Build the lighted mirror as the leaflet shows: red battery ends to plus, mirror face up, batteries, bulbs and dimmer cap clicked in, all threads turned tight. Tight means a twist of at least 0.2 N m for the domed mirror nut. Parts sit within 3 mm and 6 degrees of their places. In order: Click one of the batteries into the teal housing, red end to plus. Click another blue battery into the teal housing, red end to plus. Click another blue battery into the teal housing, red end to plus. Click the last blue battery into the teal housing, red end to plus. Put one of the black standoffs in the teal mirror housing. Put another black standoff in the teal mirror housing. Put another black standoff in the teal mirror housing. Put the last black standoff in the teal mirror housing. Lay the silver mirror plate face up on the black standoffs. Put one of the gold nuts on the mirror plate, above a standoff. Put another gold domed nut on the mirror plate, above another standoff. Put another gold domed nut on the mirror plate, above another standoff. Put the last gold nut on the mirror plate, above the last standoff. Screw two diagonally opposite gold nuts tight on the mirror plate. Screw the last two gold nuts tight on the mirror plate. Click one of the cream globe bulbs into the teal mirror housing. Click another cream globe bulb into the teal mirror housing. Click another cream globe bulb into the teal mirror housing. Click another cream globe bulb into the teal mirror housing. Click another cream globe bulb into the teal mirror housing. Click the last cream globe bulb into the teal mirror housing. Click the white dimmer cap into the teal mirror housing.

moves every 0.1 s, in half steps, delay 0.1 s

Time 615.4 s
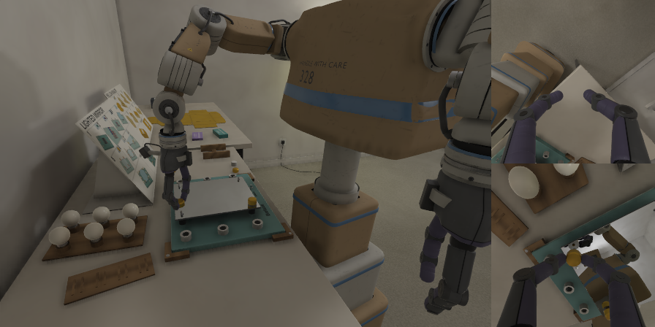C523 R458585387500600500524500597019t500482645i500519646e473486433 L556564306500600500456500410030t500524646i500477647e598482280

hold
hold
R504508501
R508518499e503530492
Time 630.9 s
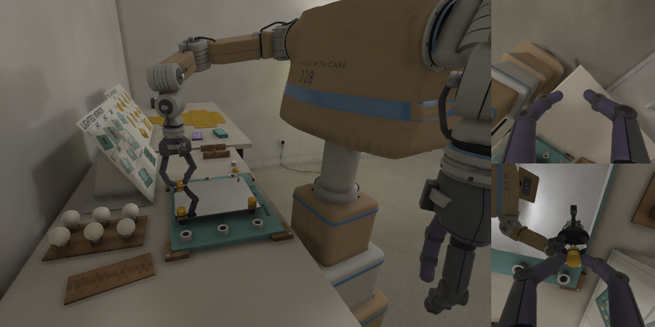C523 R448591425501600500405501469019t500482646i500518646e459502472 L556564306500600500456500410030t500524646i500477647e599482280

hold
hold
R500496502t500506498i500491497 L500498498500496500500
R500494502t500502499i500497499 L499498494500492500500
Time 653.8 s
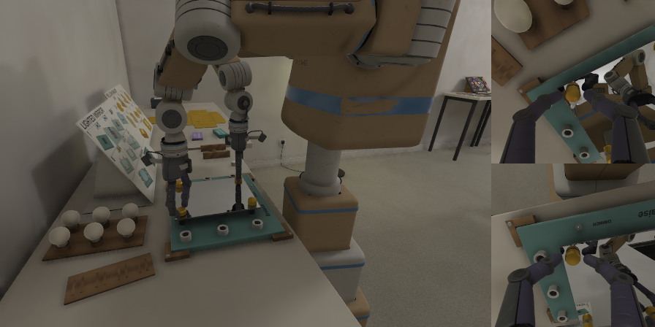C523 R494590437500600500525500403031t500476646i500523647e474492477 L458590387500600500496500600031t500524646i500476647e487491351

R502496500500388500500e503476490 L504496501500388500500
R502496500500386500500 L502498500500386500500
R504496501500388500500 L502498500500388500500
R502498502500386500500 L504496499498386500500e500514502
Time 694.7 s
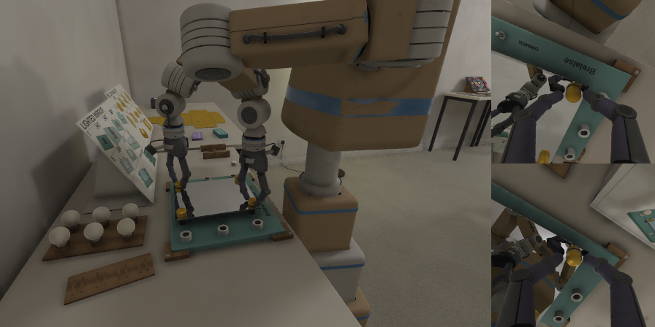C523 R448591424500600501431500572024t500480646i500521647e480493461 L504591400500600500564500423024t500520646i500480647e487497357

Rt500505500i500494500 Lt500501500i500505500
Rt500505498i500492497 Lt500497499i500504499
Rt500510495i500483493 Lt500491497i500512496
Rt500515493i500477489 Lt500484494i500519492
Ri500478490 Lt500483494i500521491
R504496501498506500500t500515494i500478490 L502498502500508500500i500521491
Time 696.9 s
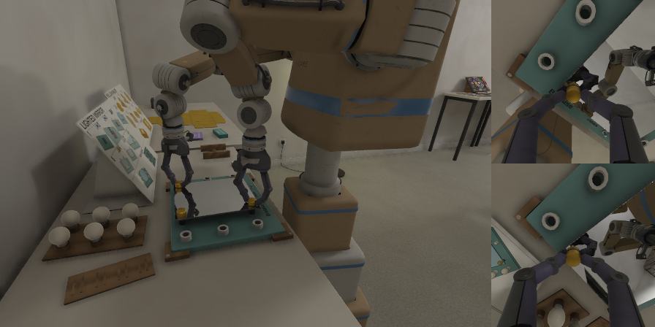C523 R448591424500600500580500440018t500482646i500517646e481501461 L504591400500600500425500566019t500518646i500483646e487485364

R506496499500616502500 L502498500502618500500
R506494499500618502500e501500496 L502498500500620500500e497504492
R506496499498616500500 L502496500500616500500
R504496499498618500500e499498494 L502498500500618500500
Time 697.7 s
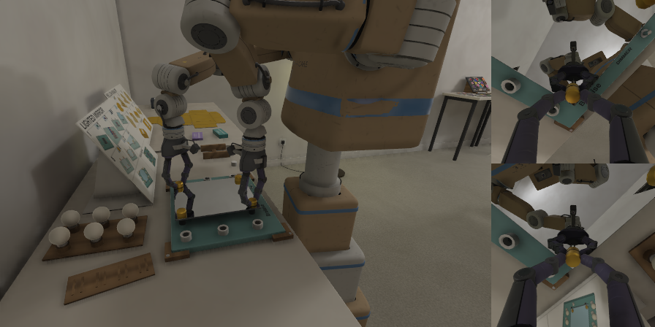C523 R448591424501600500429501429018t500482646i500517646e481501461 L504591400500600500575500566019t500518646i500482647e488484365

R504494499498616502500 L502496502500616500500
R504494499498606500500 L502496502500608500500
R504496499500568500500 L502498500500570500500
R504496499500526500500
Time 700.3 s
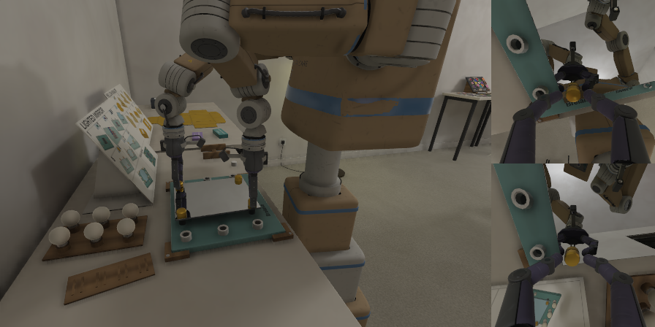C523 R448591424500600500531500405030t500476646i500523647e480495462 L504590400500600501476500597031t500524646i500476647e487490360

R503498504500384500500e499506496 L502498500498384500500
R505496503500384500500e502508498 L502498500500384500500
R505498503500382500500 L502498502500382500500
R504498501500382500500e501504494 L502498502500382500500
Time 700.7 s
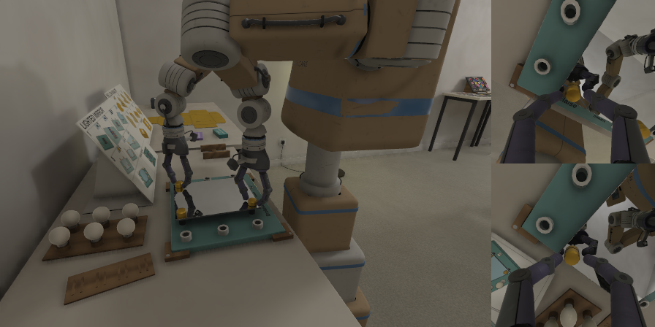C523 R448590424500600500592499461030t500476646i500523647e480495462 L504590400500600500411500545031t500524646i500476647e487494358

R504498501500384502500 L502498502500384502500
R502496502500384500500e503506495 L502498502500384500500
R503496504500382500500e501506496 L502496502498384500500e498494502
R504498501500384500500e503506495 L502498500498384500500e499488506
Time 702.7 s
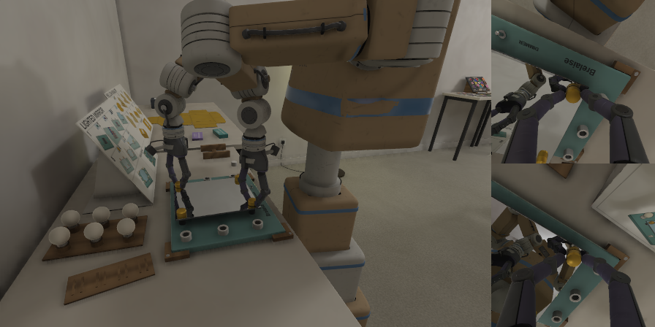C523 R448591424500600500429500570023t500481646i500521647e480494461 L504591400500600500566500425022t500520646i500481648e487495358

Rt500500499i500498500 Lt500488495i500517493
Rt500505497i500489497 Lt500482493i500522489
R503498504t500510495i500480493 Li500521490
R502498502500508500500t500514494i500476490 L502498500500506502500i500522490
R504496501500546500500 L502496500500546502500
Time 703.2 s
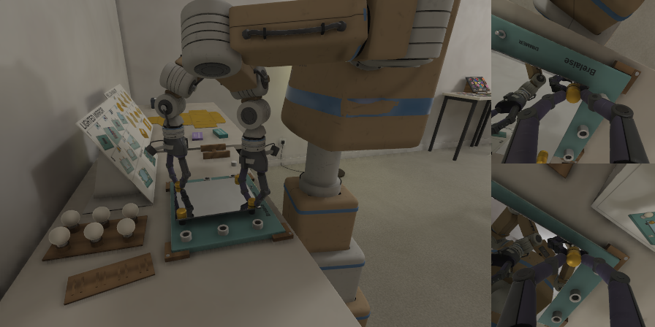C523 R448591424500600500430500572019t500482645i500518646e480494461 L504591400500600500564500424019t500518646i500483646e487496358

R504496501500590500500t500514495 L502496500500590500500e501484506
R504496501500612502500i500478491 L502496502500612500500
R504496501500620502500 L502496502500620500500
R504496501500618500500 L502498502500618500500e499478508
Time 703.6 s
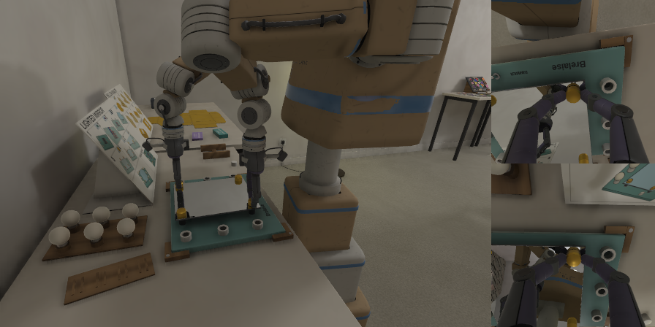C523 R448591424500600500496500600019t500483645i500518646e481498461 L504591400500600500496500400019t500518646i500483646e487493359

R504496501500616500500 L502496502500618500500
R506496501500616500500 L502496502500618500500
R506496501500618502500e502506498 L502496502500618500500
R506496501500618500500e502498500 L502496502500618500500
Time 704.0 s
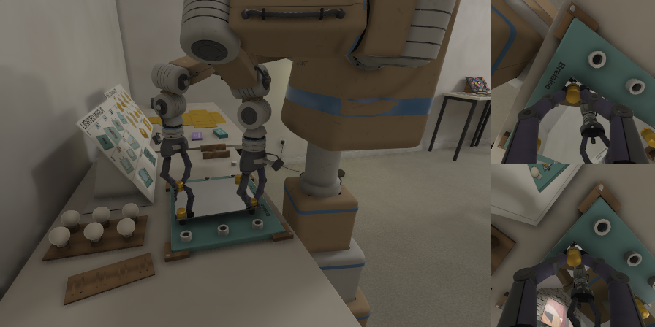C523 R448591424500600500573500568019t500483645i500518646e481501461 L504591400500600500422500437019t500518646i500483646e487489362

R506496501500616500500 L502496502500618500500
R506496501500618500500e505502493 L502496502500618500500
R506496499500616500500e503494495 L502496502500616500500
R506496499500616500500 L502496502500616500500e500492500
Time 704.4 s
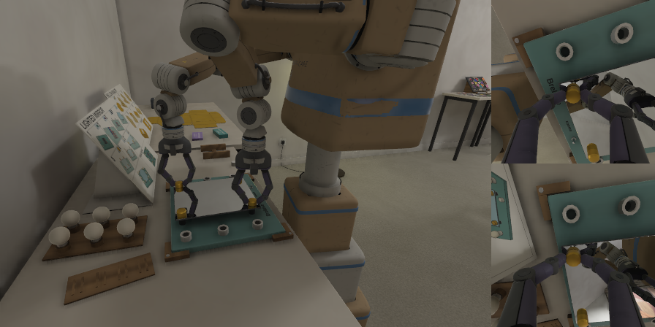C523 R448591424500600500599500489019t500482646i500518646e481501461 L504591400500600500402500518019t500518646i500483646e487485364

R506496499500614500500e505502495 L502496502500614500500
R506496499500618500500 L502496502500618500500
R506496499500616502500e503500493 L504496499500616500500e497502492
R506496499498620502500 L504496499500620500500
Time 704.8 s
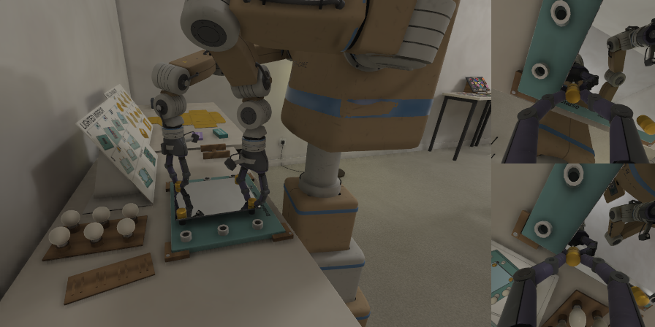C523 R448591424500600501558500419019t500482646i500517646e481501461 L504591400500600500448500585019t500518646i500483646e487484364

R504496499498618500500e500498498 L502496500500620500500
R504496499498616500500 L502496500500618500500e499500494
R504494499500618500500e505500491 L504496499500618500500e498510488
R504496499500620500500e505500491 L502498500500618500500
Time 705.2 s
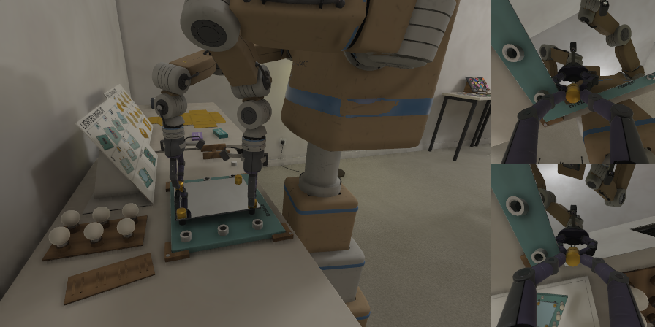C523 R448591424500600500475500403019t500482646i500517646e481501461 L504591400500600500531500595019t500518646i500483646e487485364

R504496499500616502500e503498495 L502496500500616500500e497500496
R504496499498618502500e500502498 L502496500500618500500e501504492
R504496501498618500500e500504498 L502496500500616500500
R504496501498618500500 L502496500500618500500
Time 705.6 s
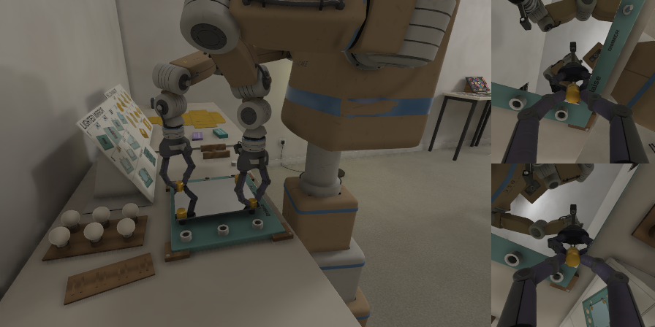C523 R448591424500600500411500455019t500482646i500517646e481501461 L504591400500600500592500539019t500518646i500483646e487485364

R504496501500610500500 L502496500500610500500
R504496501500570500500e505506493 L502496500500570500500
hold
R504496501500504502500 L502496500500504500500
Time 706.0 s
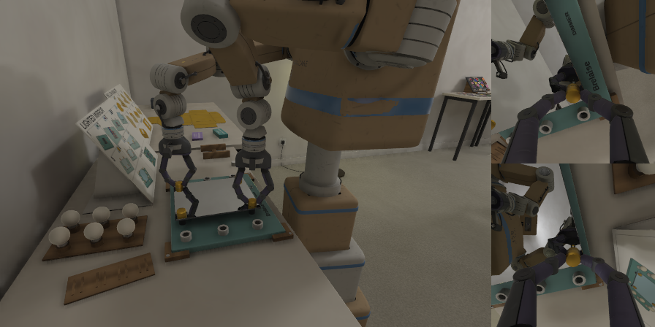C523 R448591424501600500400501505019t500482646i500517646e481503461 L504591400500600500599500488019t500518646i500483646e488483365

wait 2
Rt500511495i500485494 Lt500488496i500517493
Rt500504499i500495499 Lt500496499i500506498
Rt500499500i500501500 Lt500501500i500499500
Rt500497500i500503500 Lt500503500i500497500
R504496501t500496500i500504500 Lt500504500i500496500
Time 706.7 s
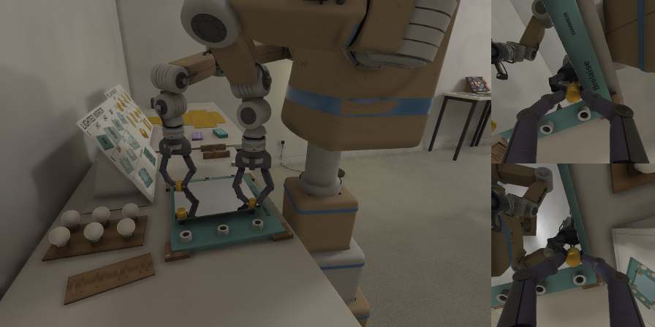C523 R448591424500600500400500506023t500480646i500520647e481502461 L504591400500600500599500488023t500520646i500480647e488483365

hold
Rt500498500 Li500497500
Lt500501500
R505496503500492500500t500499500i500501500 L502498502500492500500
R504496501500452500500 L502498500500454500500
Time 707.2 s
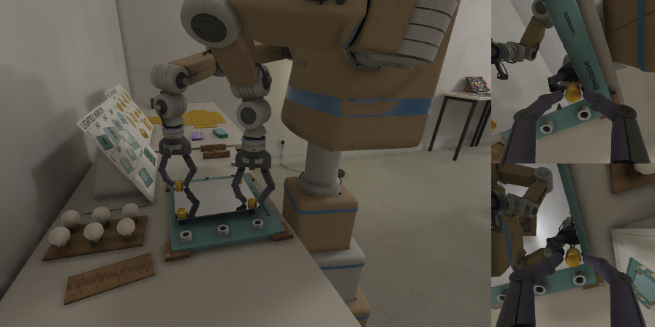C523 R448591424500600500400500505029t500477646i500522647e481502461 L504591400500600500599500489030t500523646i500477647e488483365

R504496501500408500500 L502496500500410500500
R504496501500386500500 L502496500500386500500
R503496504500384500500 L502496502498382500500
R505496503500380500500e496476501 L502496500498380500500
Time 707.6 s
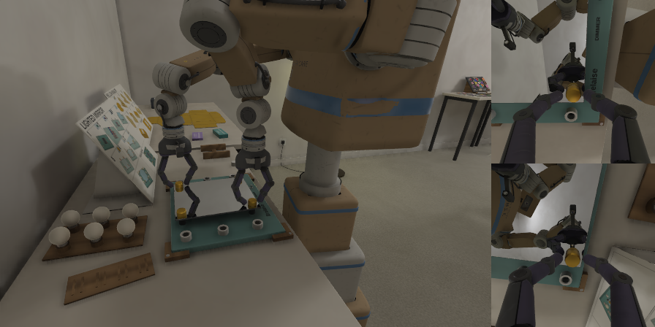C523 R448591424500600500417500444030t500476646i500523647e481500462 L504591400500600500586500550030t500524646i500477647e487486363

R504494501500380500500 L504496499500380500500
R504496501500382500500 L504498499500382502500
R504496501500384498500e501496496 L502498502500384502500e499512494
R505496503500382498500e499504496 L502498502500380500500
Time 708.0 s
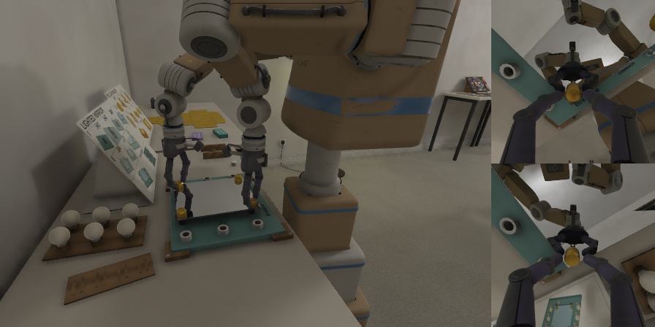C523 R448591424500600500490500401030t500476646i500523647e480495462 L504591400500600500518500598030t500524646i500477647e487489360

R503496504500382500500e502506498 L502498502500382500500
R502498502500384502500 L502498500498384500500
R504498501500382500500e503502495 L502498502500382500500
R505496503500382500500e500508498 L502498502500382500500
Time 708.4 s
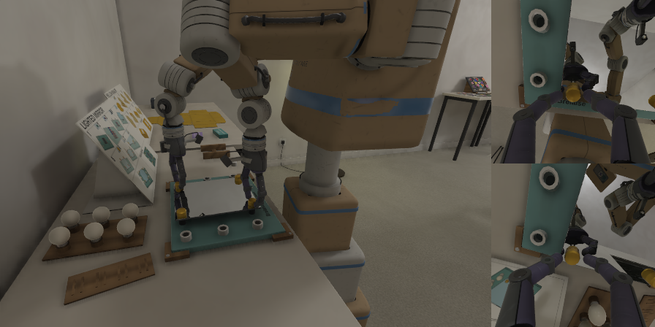C523 R448591424500600500569500428030t500476646i500523647e480495462 L504590400500600500436500577030t500524646i500477647e487493359

R504496501500382500500 L502498502500382500500
R502498502500380500500e505504495 L502496502500380500500
R505498503500380500500e504506497 L504498501500380500500e497510496
R505498503500382500500e502506500 L502498500498382500500e498492502
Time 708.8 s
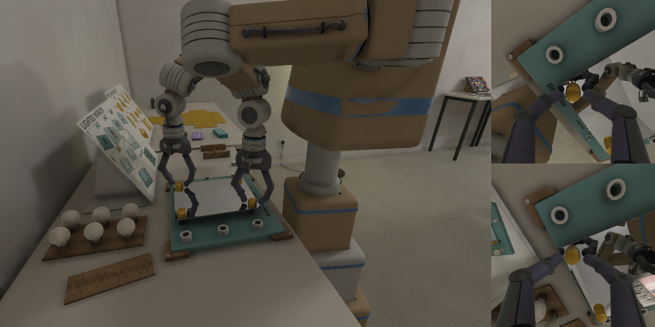C523 R448591424501600500600499506030t500476646i500523647e480495462 L504590400500600501400500501030t500524646i500477647e487496357

R503496504500384502500e500504498 L502498502500384500500
R502496502500380502500 L502496502500382500500
R502496502500380500500e501504496 L502498500500380500500e499500496
R502496502500380500500 L502498500500380500500e501492504
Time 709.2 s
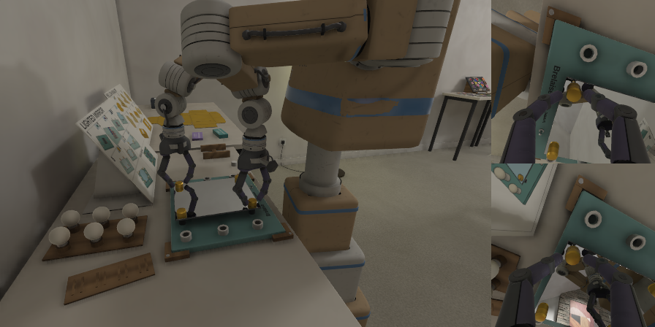C523 R448591424500600500561500579030t500476646i500523647e480495462 L504590400500600500433500426030t500524646i500477647e487496358

R505498503500380500500e500506500 L502498502500380500500
R502498502500380500500e503510495 L500496502500380500500e501506494
R502500502500382500500e503510495 L500498500500380500500e498496498
R502498502500384500500 L502498500500384500500e500494500
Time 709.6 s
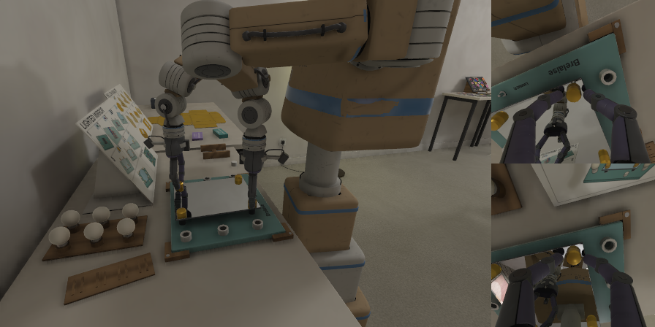C523 R448591424500600500479500598030t500476646i500523647e480495462 L504590400500600500514500401030t500524646i500477647e487495358

R504498501500390500500 L502500502500392500500
R504496501500428500500 L502498502500428500500
R502496502500474500500 L502498500
hold
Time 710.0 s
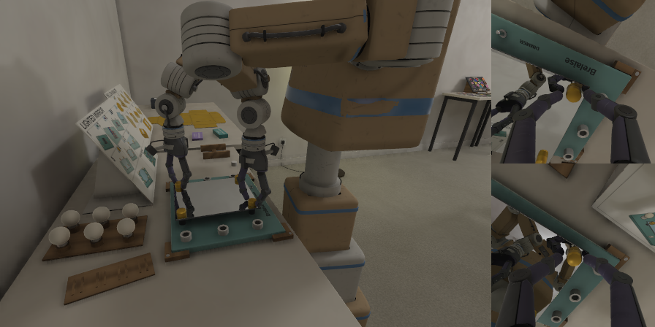C523 R448591424500600500425500566030t500476646i500523647e480493461 L504591400500600500570500428030t500524646i500477647e487497357

hold
Rt500505500i500494500 Lt500494500i500505500
R505498503
Rt500505500i500494500 Lt500494500i500505500
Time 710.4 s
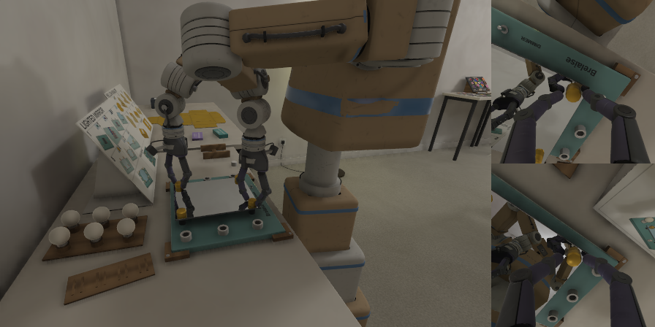C523 R448591424500600500425500566024t500480646i500520647e480493461 L504591400500600500570500428024t500520647i500480647e487497357

R504498501t500505500i500499499 Lt500500499i500505500
Rt500503499i500493498 L502498502t500496498i500505498
Rt500508497i500484494 Lt500489496i500513495
Rt500513494i500476490 Lt500483494i500520491
Rt500514494i500476490 Lt500483494i500521491
R504496501500508500500t500514494i500476490 L502498502500508500500i500521491
R504496501500548500500e502522500 L502498502500546500500
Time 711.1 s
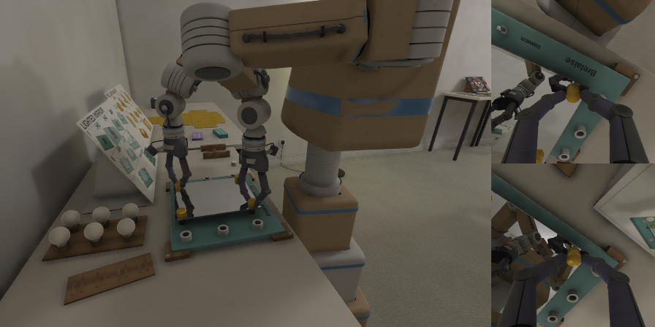C523 R448591424500600500425500567019t500483645i500519647e480493461 L504591400500600500569500428019t500518646i500482646e487497358

R504496501500590500500 L502498502500590500500
R504498501500614500500 L502498502500614500500e499480506
R504498501500618502500 L502498502500618500500
R504496501500618502500 L502498502500616500500
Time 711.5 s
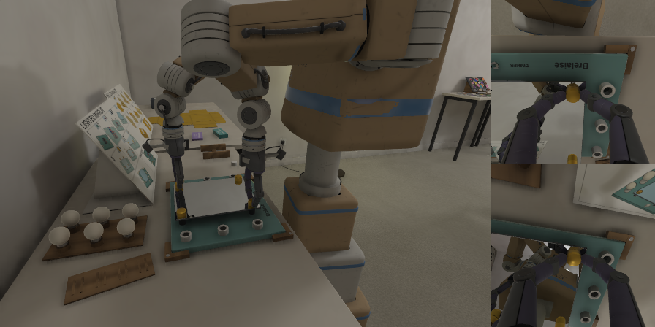C523 R448591424500600500481500598019t500483645i500519647e480498462 L504591400500600500511500401019t500518646i500482646e487493359

R506496501500620500500 L502498502502618500500
R506496501500618500500 L502498502502618500500e501480504
R506496501500618500500e505506493 L504498501500618500500
R506498501500618500500 L504498501500618500500
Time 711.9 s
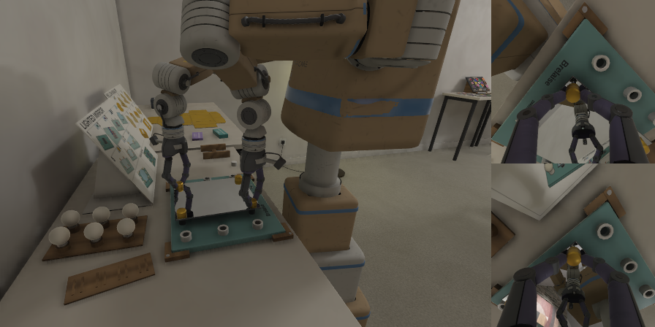C523 R448591424500600500562500579019t500483645i500519647e481501462 L504591400500600500432500426019t500518646i500482646e487489361

R506496501500620500500e503496495 L504498501500620500500
R508496501500620500500 L504498501500618500500
R508496501500620500500e502500498 L504498501500618500500
R506498499500620500500e505498495 L504498499500620500500
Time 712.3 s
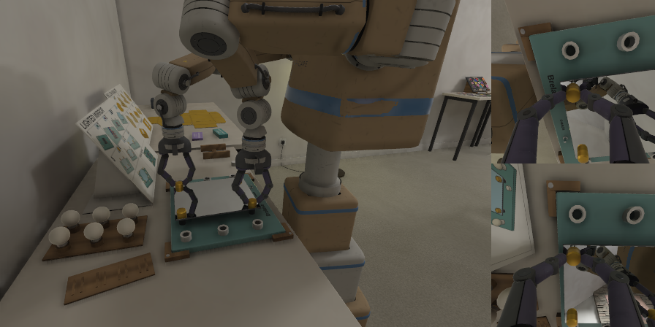C523 R448591424500600500600500503019t500482645i500518646e481501462 L504591400500600500400500504019t500518646i500482646e487486363

R506496499500616500500 L504498499500618500500
R506496499500618500500e507504493 L504498499500620500500e497500496
R506498499500620500500 L504498499500620500500
R506496499500620502500e503500495 L502498500500620500500
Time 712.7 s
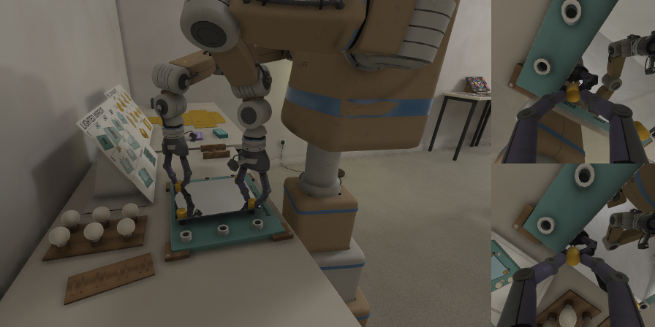C523 R448591424500600500568500427019t500482645i500517646e481501461 L504591400500600500438500578019t500518646i500482646e487485364

R506496499498620502500e498500500 L502498500500618500500e501504494
R504496499498620500500e502498498 L502498500500618500500
R504498499498616500500e501502494 L502498500500616500500
R504496499500618500500e505502491 L502498500500620500500e497504494
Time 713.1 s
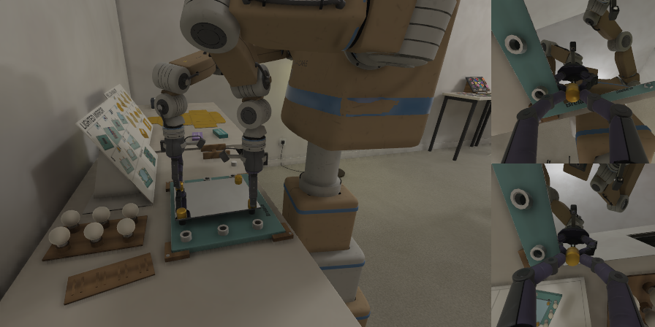C523 R448591424500600500488500401019t500481646i500517646e481501461 L504591400500600500518500598019t500517646i500482646e488484365

R504496501500620500500e505502495 L502498500500620500500
R504498499500618500500e504498497 L502498500500616500500e498500498
R504498501498620502500 L502498500500620500500e499504496
R504496501498618502500e500508500 L502498500500618500500
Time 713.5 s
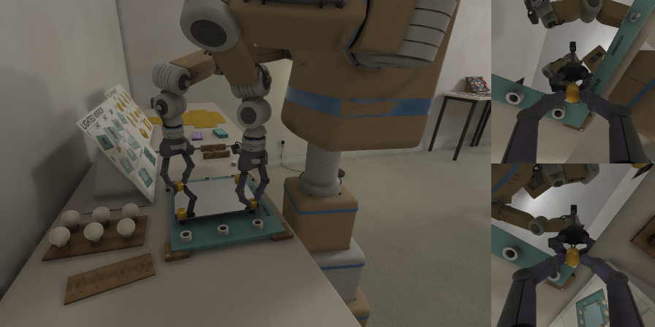C523 R448591424500600501416500445019t500481646i500517646e481501461 L504591400500600500587500549019t500517646i500482646e487485364

R504498501500608500500 L502498500500608500500
R504498501500568500500 L502498500500568500500
R505500503500528500500 L502498500500528500500
R505500505
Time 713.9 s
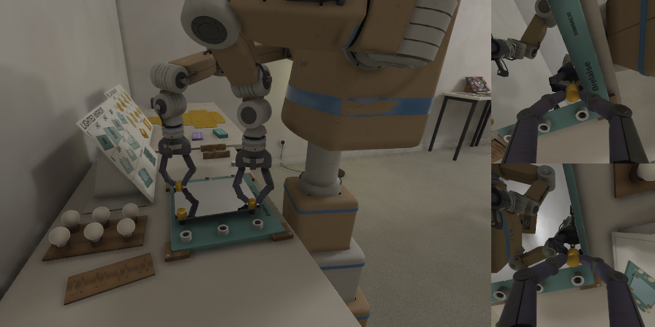C523 R448591423500600500400500505016t500483645i500517646e482502460 L504591400500600500599500489018t500517646i500482646e488483365

hold
R505500505500500500500
Rt500510496i500484493 Lt500489496i500516494
Rt500503499i500494498 Lt500496499i500506499
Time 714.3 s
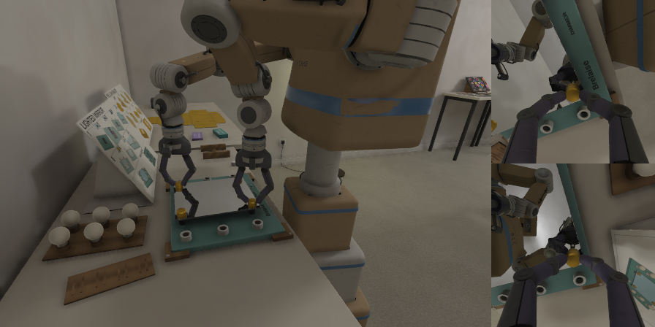C523 R448591423500600500400500506017t500483645i500517646e482502460 L504591400500600500599500488019t500517646i500482646e488483365

Rt500499500i500501500 Lt500501500i500499500
Rt500497500i500503500 Lt500503500i500497500
Rt500495500i500504500 Lt500505500i500496500
hold
Rt500498500 Lt500503500i500498500
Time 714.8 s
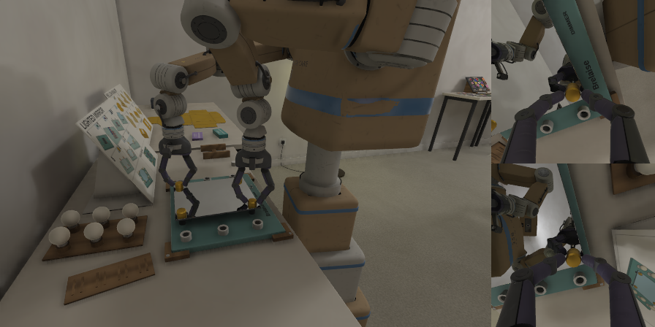C523 R448591424500600500400500506026t500479645i500521647e482503460 L504591400500600500599500488027t500522646i500478646e488483365

Ri500502500 L502498502t500502500
R505496503500492500500t500499501 L502498502500492500500i500499500
R505496503500452500500t500498501 L502498500500454500500
R502496502500410500500 L502496500500412500500
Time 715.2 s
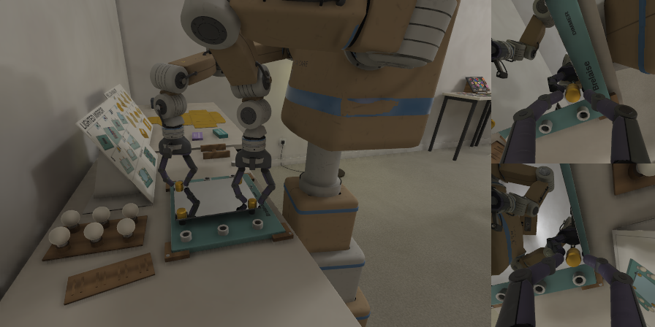C523 R448591424500600500400500492029t500477646i500523647e481502461 L504591400500600500600500501030t500524646i500477646e488484365

R504496501500388500500e496480503 L502496500500388502500
R504496501500384500500 L502498500500384502500
R505498503500384500500 L502500502500382500500
R504498501500392500500 L502500502500390500500
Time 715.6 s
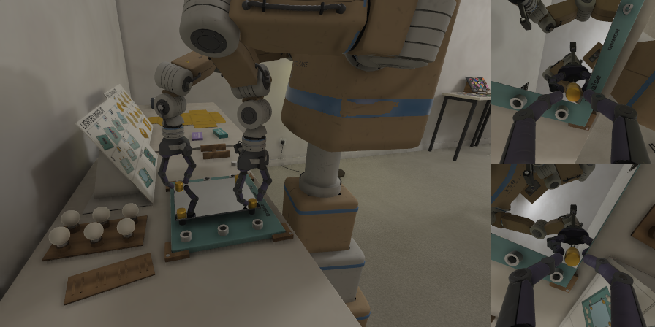C523 R448591424500600500438500421030t500476646i500523647e480498461 L504591400500600500567500574031t500524646i500477646e487488362

R505498503500430500500 L502498500500430500500
hold
L502498502500496500500
hold
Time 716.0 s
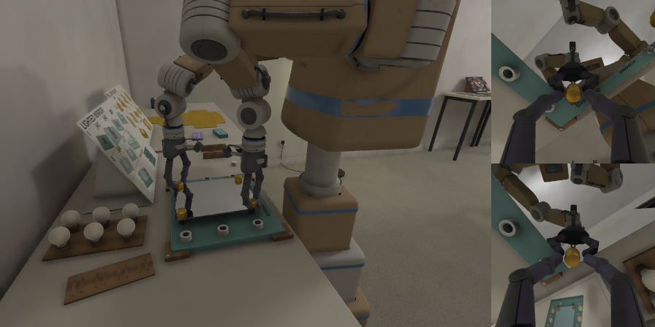C523 R448591424500600500465500406030t500476646i500523647e480497462 L504591400500600500541500591031t500524646i500477646e487489361

Rt500505500i500495500 Lt500494500i500505500
hold
Rt500505500i500495500 Lt500494500i500505500
Rt500499500i500495500 Lt500499500i500505500
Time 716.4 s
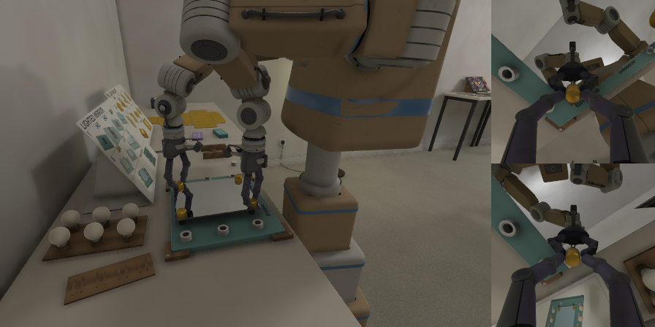C523 R448591424500600500465500406023t500480646i500519647e480497462 L504591400500600500541500591022t500519647i500480647e487489361

Rt500499500i500495500 Lt500493497i500510497
Rt500513495i500483493 Lt500481491i500527487
Rt500526489i500468483 Lt500470484i500540475
Rt500534481i500458471 Lt500468482i500543472
R503496504500504500500t500532482 L502498500498504500500
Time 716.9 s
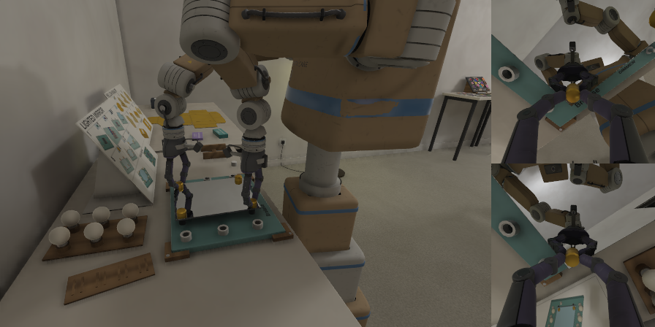C523 R448591424500600500465500406017t500482645i500516646e480497462 L504591400500600500541500591017t500516645i500483646e487489361

R503498504500522500500t500532483i500458472 L502498500498522500500
R501502504500542500500t500530484i500461475 L502502500500542500500t500471484i500541474
R501508506500556500500t500524487 L500504500500554500500t500472485
R501508506500556500500 L500508500500556500500t500477488i500538476
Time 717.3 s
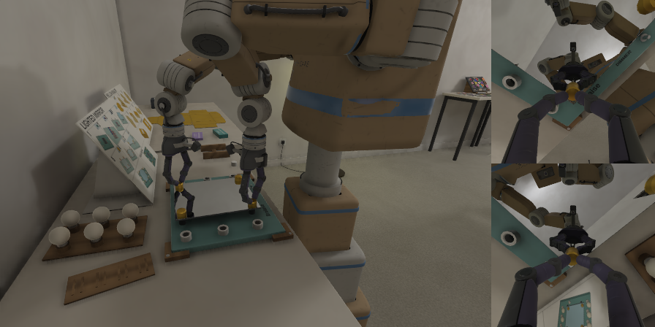C523 R448590424500600500443500418007t500488643i500512644e480497462 L504590400500600500563500578009t500511642i500485645e487488361

R501508506500550500500 L500508500500550500500t500477487i500539475
R501508506502544500500 L500508500500544500500
R503508508502534500500 L502508502500532500500
R503508508500524500500 L502508502500524500500
